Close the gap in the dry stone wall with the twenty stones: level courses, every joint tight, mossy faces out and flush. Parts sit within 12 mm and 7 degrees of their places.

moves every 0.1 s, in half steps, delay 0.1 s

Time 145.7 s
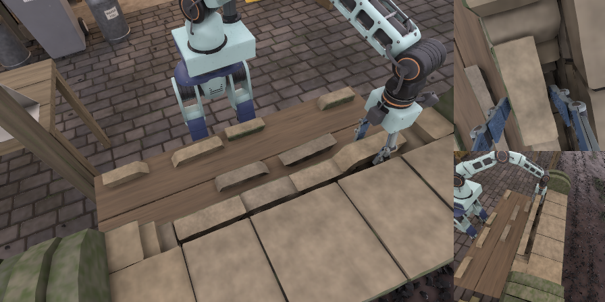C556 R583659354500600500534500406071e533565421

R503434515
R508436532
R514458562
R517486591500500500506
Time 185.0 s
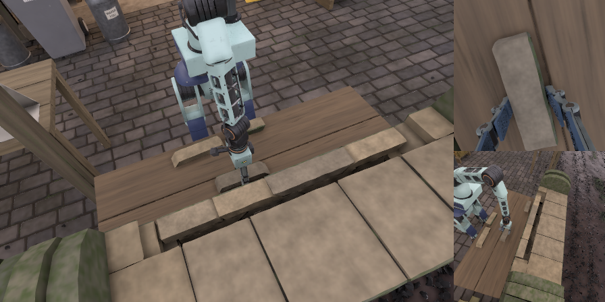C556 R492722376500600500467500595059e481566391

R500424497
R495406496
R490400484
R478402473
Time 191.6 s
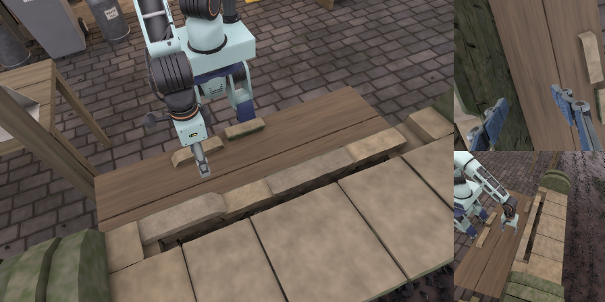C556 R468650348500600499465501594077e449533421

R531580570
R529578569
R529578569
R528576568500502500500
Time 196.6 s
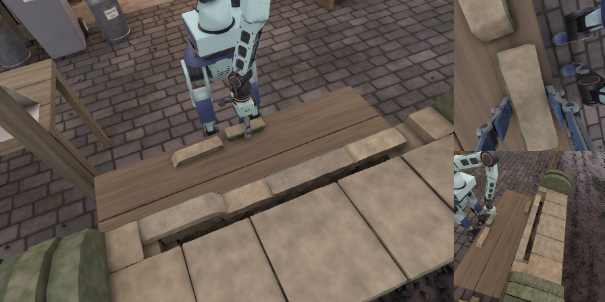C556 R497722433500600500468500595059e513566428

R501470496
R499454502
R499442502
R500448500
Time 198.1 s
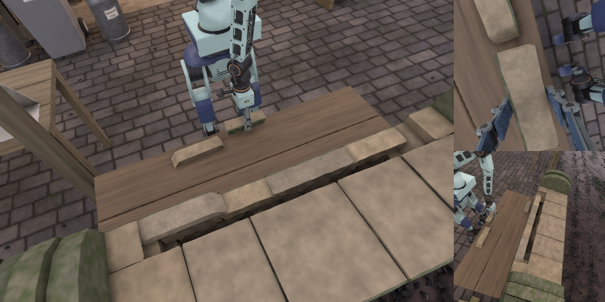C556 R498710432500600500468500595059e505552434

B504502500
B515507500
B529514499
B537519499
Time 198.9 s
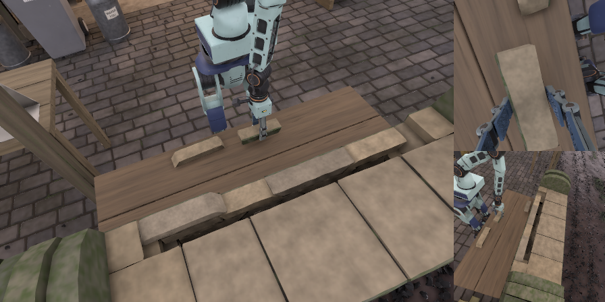C556 R512710419500600500468500595059e519552421

hold
hold
hold
hold
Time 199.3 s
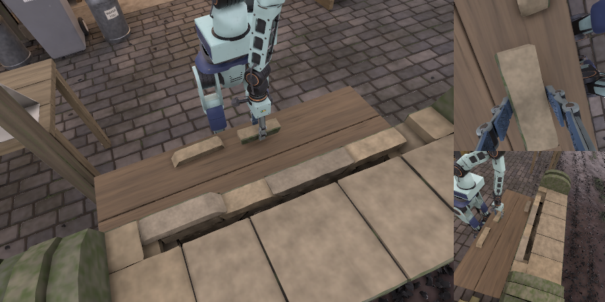C556 R511710419500600500468500595059e519552420

R509482492500516500500
R521466481500534500500
R532452469500548500500
R539446464500556500500
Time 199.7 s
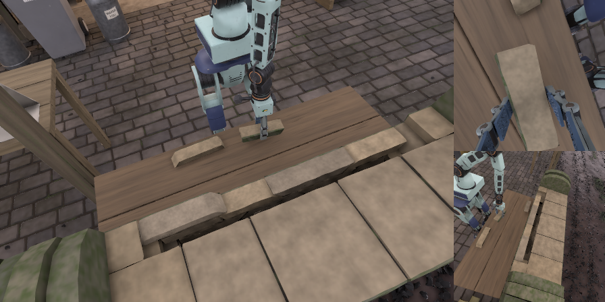C556 R514706417499600500485500599059e516549422

R545440459498564499500
R544440461500566497500
R544440461500566497500
R544442461498564499500
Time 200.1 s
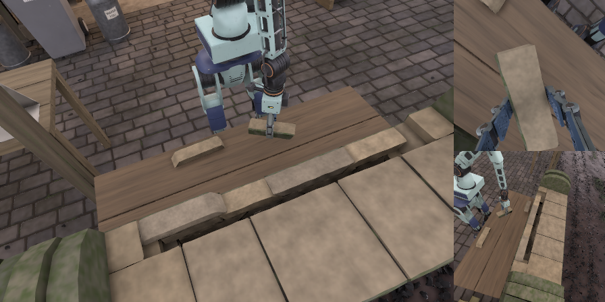C556 R524694408500600500533500595059e510540428

R547440460498564499500
R544440461500564500500
R542440460500564500500
R543442462498564499500
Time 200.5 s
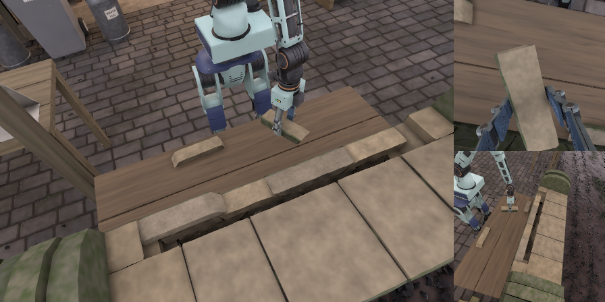C556 R533682400499600501574500568059e513535435

R545440462498566499500
R541440464500564500500
R541442464498564499500
R543442462498564499500
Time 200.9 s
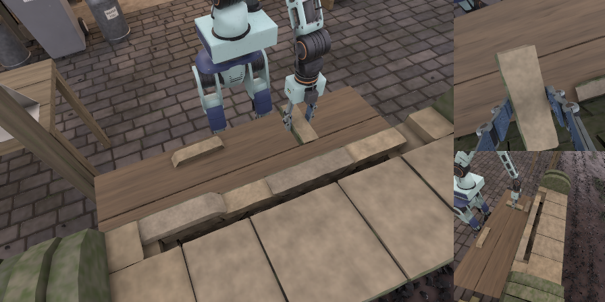C556 R543670392499600501597500524059e518532441

R543440462498564499500
R543440462500566500500
R541442464500564500500
R543440462498564499500
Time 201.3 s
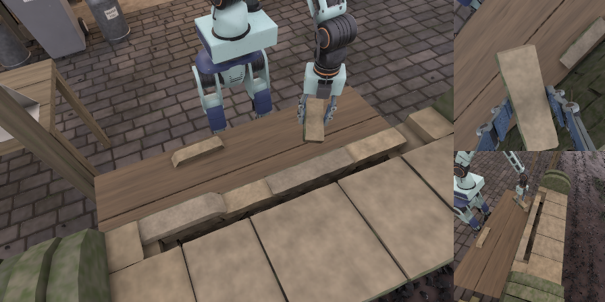C556 R552658383499600501597501475059e523532445

R543440462498566499500
R545440462498566499500
R552442457498564499500
R557446454500560500500
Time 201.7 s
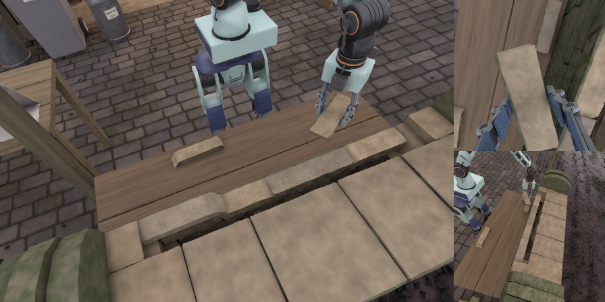C556 R562646375500600501573501432059e529535446

R563454450500552500500
R569460445498546499500
R569468445497534498500
R567476448497522498500
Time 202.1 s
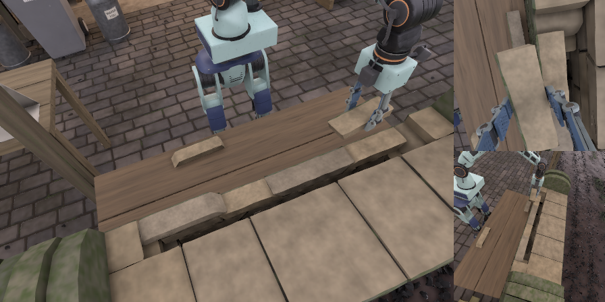C556 R576637364499600501542502409059e537544440

R559484455498514499500
R545492466498506499500
R525494481
hold
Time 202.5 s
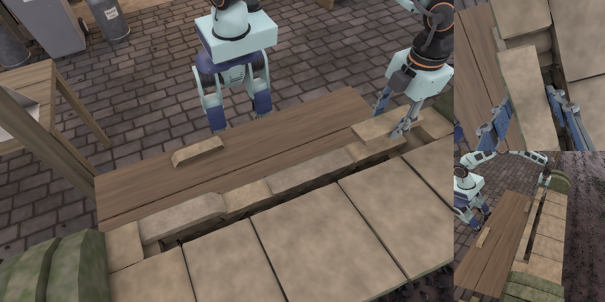C556 R588636355499600501534501406059e544558431

R500490500
hold
R502496501
R505512504
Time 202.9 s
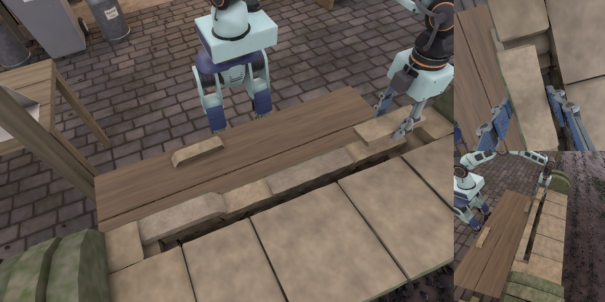C556 R588635355500600500534500406059e544559430

R511530506
R515540507
R515536507
R512530504
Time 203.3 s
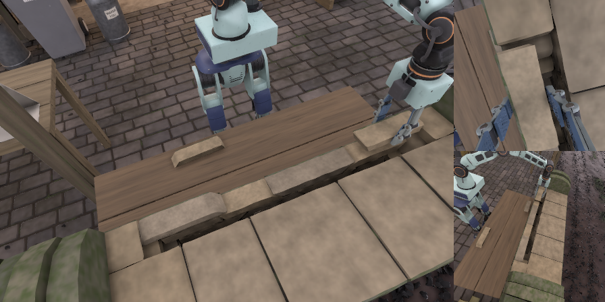C556 R591643356500600500534500406059e545561430

R509522505
R505512504
R502506501500500500512
R500500500
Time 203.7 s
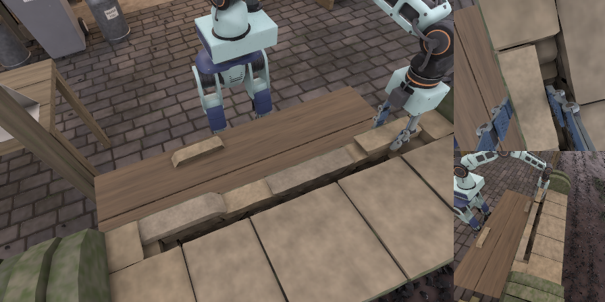C556 R593648357499600500535500406060e547563430

hold
hold
R499502502
hold
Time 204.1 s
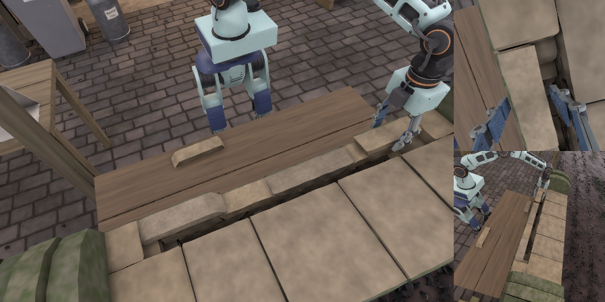C556 R593648357500600500534500406071e547564430

hold
hold
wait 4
R499474502
R495448503
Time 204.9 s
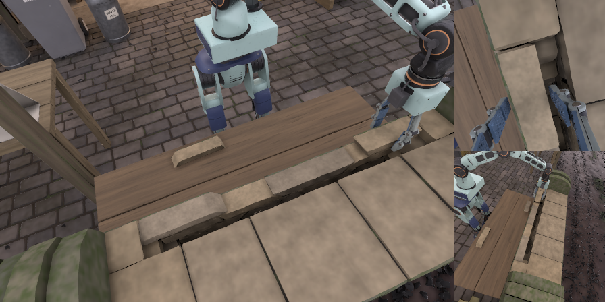C556 R593648357499600500534501406071e547564430

R478440518
R455452534500500500500
R435470550500498500500
R419492563500494500506
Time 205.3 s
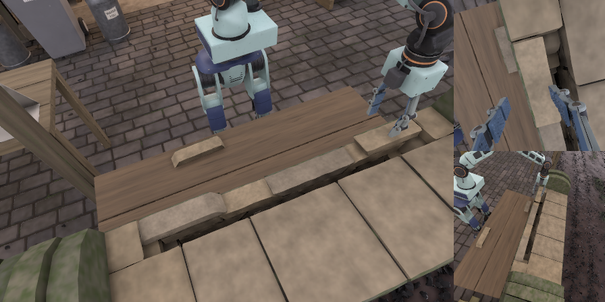C556 R586637362500600500535500406071e544554435

R411510564500486500500
R406522558502474501500
R405534549502462504500
R406542541500452503500
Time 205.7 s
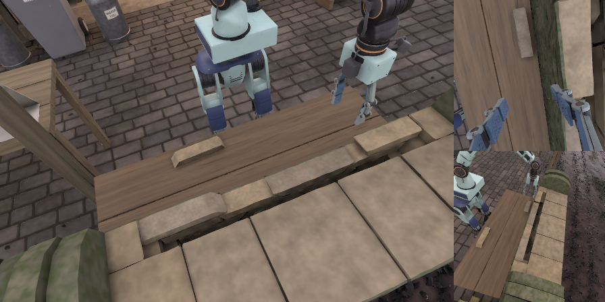C556 R566639375501600499548499412077e533536447

R409548535502442501500
R409552527502436501500
R412556524500434503500
R414556524500434503500
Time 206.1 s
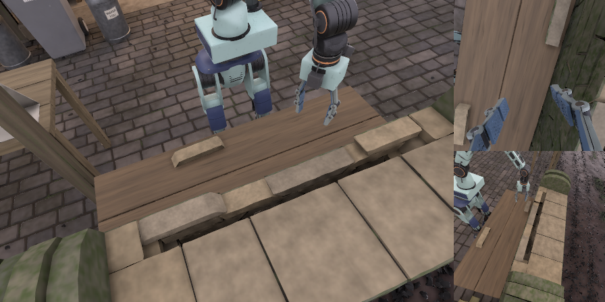C556 R546650382501600500581499441077e522530449

R414556524502434501500
R413554523500434500500
R412554524499434502500
R414554524500434503500
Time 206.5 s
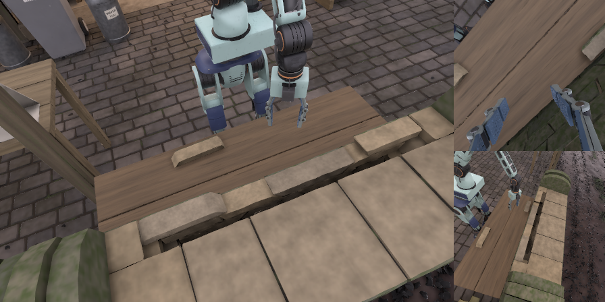C556 R527662387501600500599499487077e513528446

R413556526502434501500
R414554524500436500500
R412554524499434502500
R412556524499432502500
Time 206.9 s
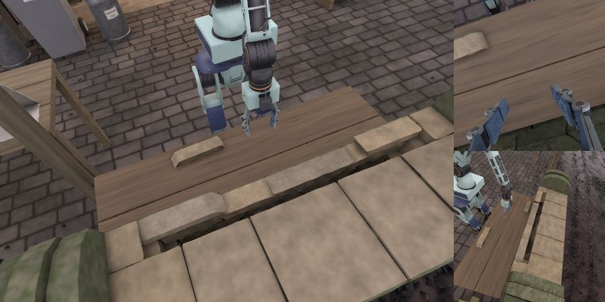C556 R509674392500600500594500535077e503530440

R412556524500432500500
R412556524502434501500
R413554523499436502500
R414556524499434502500
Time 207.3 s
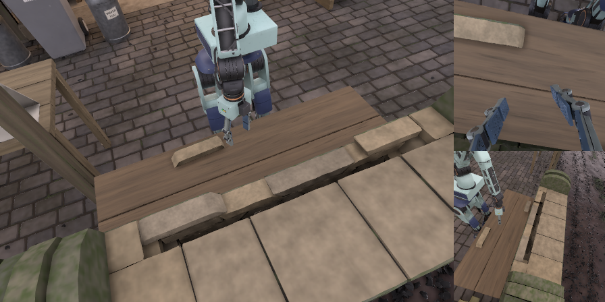C556 R490687397500600500565499576077e489535432

R410556526499434502500
R414554524499436502500
R413554526500434503500
R412554524500434503500
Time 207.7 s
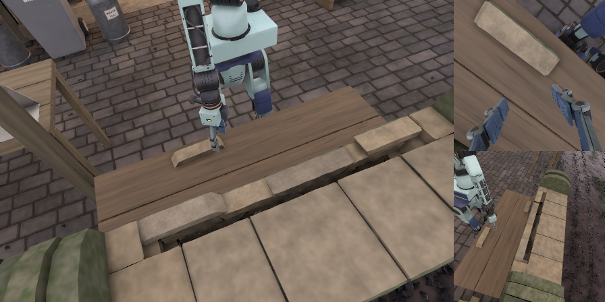C556 R471699403501600500520500598077e472543426

R414552521499438502500
R420550523499440502500
R434540519499452502500
R453528514499466502500
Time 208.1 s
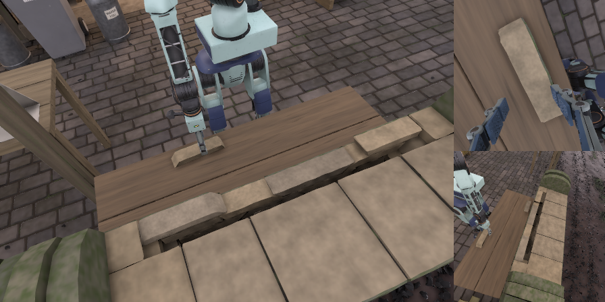C556 R453710408501600500474500597077e455553424

R475514506499482502500
hold
hold
R500500500502500501500
